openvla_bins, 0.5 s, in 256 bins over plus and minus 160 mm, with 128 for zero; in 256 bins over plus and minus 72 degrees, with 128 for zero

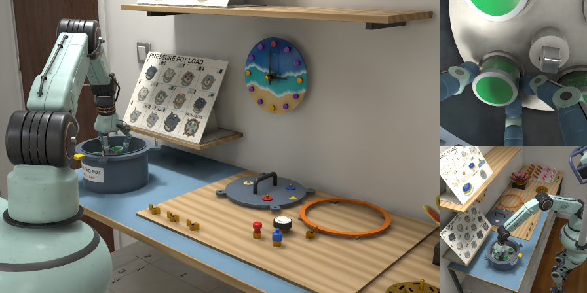R -375 16 1870, 0 87 50, -92 20 -34, 33, tips 0 -47 146, 11 7 148, -12 7 148. Base. Camera 658, 0 -96 -29

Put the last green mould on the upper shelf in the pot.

128 128 128 128 128 128 73 128 117 128 131 131 129 127 129 129 128 128 128
